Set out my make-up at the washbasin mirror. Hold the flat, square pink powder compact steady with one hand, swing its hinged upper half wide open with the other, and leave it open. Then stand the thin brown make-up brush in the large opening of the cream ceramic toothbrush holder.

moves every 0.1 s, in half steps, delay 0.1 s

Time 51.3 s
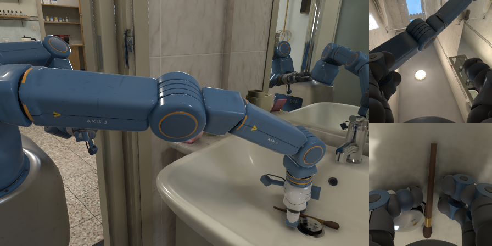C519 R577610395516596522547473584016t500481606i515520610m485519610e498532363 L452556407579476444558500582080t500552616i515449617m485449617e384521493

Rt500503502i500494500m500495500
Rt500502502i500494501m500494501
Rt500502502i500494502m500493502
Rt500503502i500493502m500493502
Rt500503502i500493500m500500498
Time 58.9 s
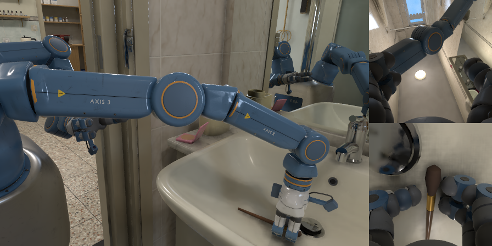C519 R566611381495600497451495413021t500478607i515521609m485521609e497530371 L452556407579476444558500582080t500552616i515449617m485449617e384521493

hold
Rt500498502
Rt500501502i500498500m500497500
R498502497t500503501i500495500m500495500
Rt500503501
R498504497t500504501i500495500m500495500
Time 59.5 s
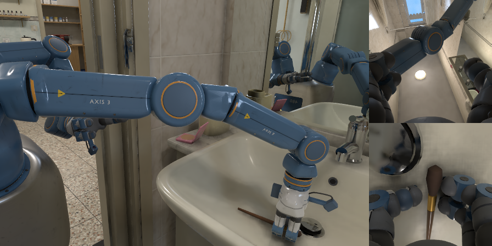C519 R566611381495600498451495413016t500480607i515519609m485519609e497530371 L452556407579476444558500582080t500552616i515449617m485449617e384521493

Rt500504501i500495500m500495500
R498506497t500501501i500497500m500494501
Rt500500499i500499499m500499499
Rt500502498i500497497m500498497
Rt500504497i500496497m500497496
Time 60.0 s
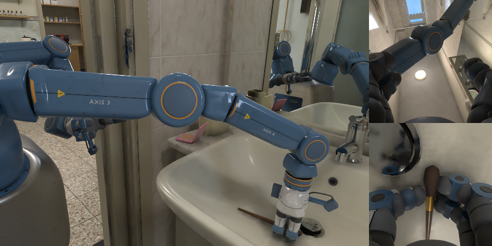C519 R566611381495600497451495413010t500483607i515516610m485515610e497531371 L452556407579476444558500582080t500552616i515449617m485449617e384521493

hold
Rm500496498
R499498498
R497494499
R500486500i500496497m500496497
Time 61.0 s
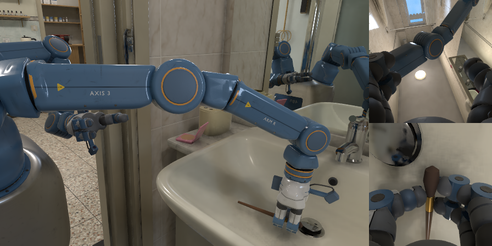C519 R565602382495600498451495413009t500484606i515516609m485515609e496518372 L452556407579476444558500582080t500552616i515449617m485449617e384521493

R482398545522470499500
R478402554531458498500
R476408559536452496500
R476410567539452492500
R475416569538454490500
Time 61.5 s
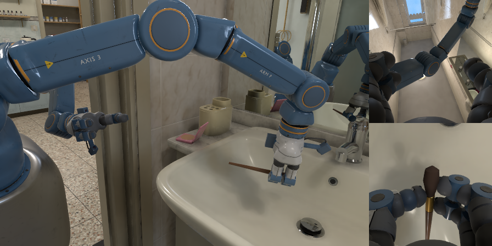C519 R560576396495597522484521404009t500484606i515516609m485515609e491494368 L452556407579476444558500582080t500552616i515449617m485449617e384521493

R474420572536456487500
R472424577537456484500
R473426582538458481500
R473428582537460479500
R472430585537462477500
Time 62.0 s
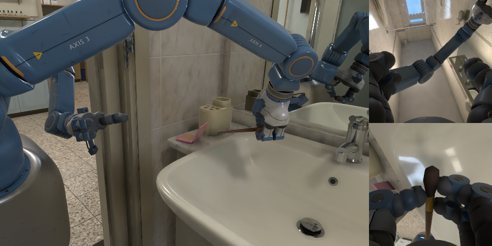C519 R553555417494585551528551419009t500484606i515516609m485515609e487484363 L452556407579476444558500582080t500552616i515449617m485449617e384521493

R472434589537464472500
R473436591536466470500
R471440592538466469500
R472442594539468467500
R475446594540470461500
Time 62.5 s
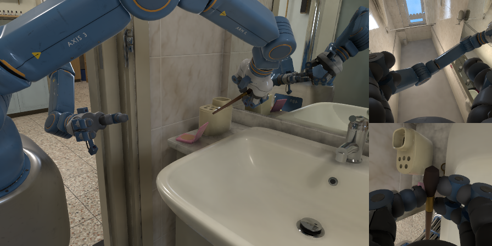C519 R545538442493565576566560454009t500484606i515516609m485515609e485482363 L452556407579476444558500582080t500552616i515449617m485449617e384521493

R474450597541472459500e512520500
R477456598542476456500e518532504
R479460597542478453500
R481468593541480451500
R484474589541484451500
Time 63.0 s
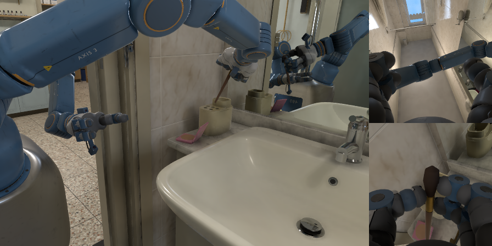C519 R539525469493536593593536493009t500484606i515516609m485515609e490491366 L452556407579476444558500582080t500552616i515449617m485449617e384521493

R490484584539490455500
R495492576532492463500
R497498559522496474500
R498500540514498483500
R497498520507500492500
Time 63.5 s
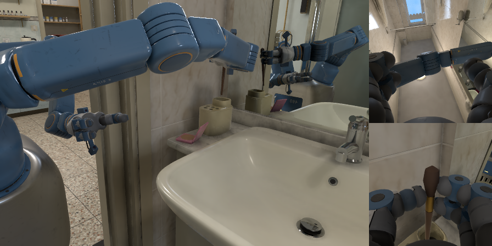C519 R538522488493512599600504507009t500484606i515516609m485515609e493504374 L452556407579476444558500582080t500552616i515449617m485449617e384521493

R498500505503500498500
hold
hold
R499510503502500499500
R498526505
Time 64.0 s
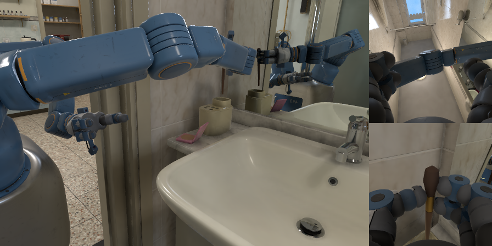C519 R537522490493509599600500507009t500484606i515516609m485515609e493507377 L452556407579476444558500582080t500552616i515449617m485449617e384521493

R499548503503500501500
R500564496
R500574491
R500576491
R499572494
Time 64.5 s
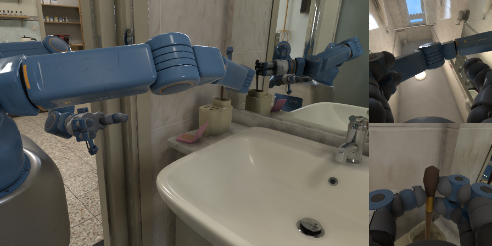C519 R537538490493507600600500507009t500484606i515516609m485515609e495519376 L452556407579476444558500582080t500552616i515449617m485449617e384521493

R501562493
R502544495
R500524496
R499510498
hold
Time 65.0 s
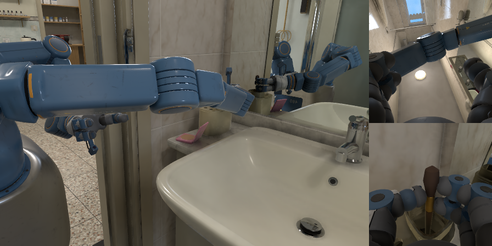C519 R538551489493507600600500507009t500484606i515516609m485515609e495526376 L452556407579476444558500582080t500552616i515449617m485449617e384521493

hold
hold
R499498498t500501499i500498499m500498499
R500498496t500499500i500499500m500499500
R500498496i500501500m500501500
R501496493t500498500i500502500m500502500
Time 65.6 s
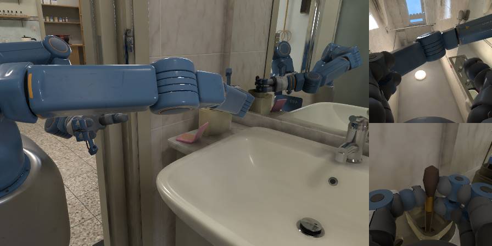C519 R538551488493507600600500507010t500483607i515516609m485515609e495526376 L452556407579476444558500582080t500552616i515449617m485449617e384521493

R502492483t500498500i500503500m500503500
R501488469t500497500i500504500m500504500
R501482453t500491500i500509500m500510500
R504480438t500489501i500510500m500511500
R506478433
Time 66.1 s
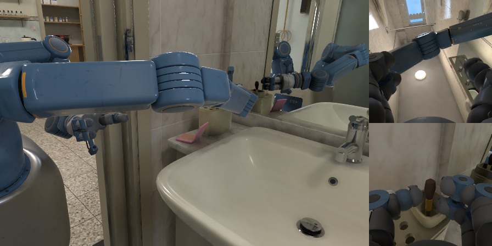C519 R538548478493507600600500507024t500476607i515523609m485522609e498521365 L452556407579476444558500582080t500552616i515449617m485449617e384521493

R505478435
R503482448
R503486464
R501492481
hold
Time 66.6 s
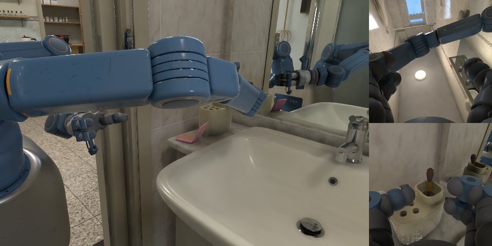C519 R539544466493507600600500507035t500470608i515528609m485528609e498516354 L452556407579476444558500582080t500552616i515449617m485449617e384521493

hold
hold
hold
hold
hold
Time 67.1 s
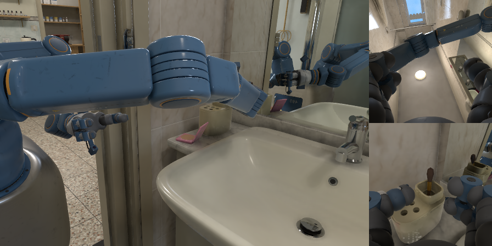C519 R539544466493507600600500507035t500470608i515528609m485528609e498516353 L452556407579476444558500582080t500552616i515449617m485449617e384521493

hold
hold
hold
hold
hold
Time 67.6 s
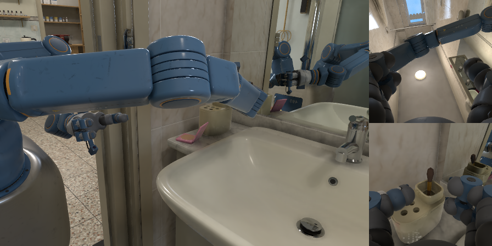C519 R539544466493507600600500507035t500470608i515528609m485528609e498516354 L452556407579476444558500582080t500552616i515449617m485449617e384521493

done
